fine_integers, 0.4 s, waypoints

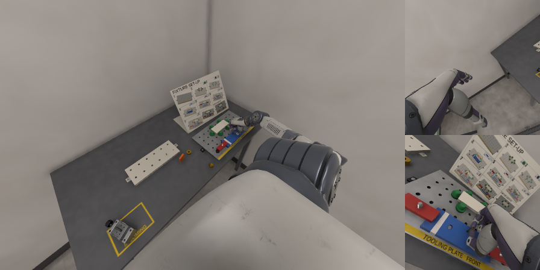R 375 -612 48, 6 5 -100, 100 0 6, 0, tips 17 36 106, 19 53 108, 6 43 69, -9 41 61, -21 40 55. L 332 511 484, 0 0 -100, -100 0 0, 96, tips 15 12 123, 21 -106 124, 4 -106 125, -13 -107 122, -28 -104 102. Base. Head -45 50. Camera 104 -54 720, 45 -45 -77, -71 -71 0
37543,-61157,4838,22104,22184,1121,0,1734,3649,10564,1896,5302,10761,638,4326,6862,-950,4108,6060,-2133,4028,5515,33168,51087,48419,-22209,22215,11,9600,1500,1198,12309,2112,-10565,12424,399,-10619,12530,-1256,-10691,12154,-2815,-10436,10223,0,0,0,-7836,8742

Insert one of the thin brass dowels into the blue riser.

37550,-61158,4242,22101,22192,1112,0,1742,3744,10490,1890,5114,10662,627,4326,6900,-957,4128,6053,-2106,4032,5516,33178,51083,48420,-22207,22217,18,9600,1500,1195,12310,2112,-10563,12425,399,-10616,12531,-1257,-10692,12153,-2816,-10435,10223,-1,0,1,-7813,8740
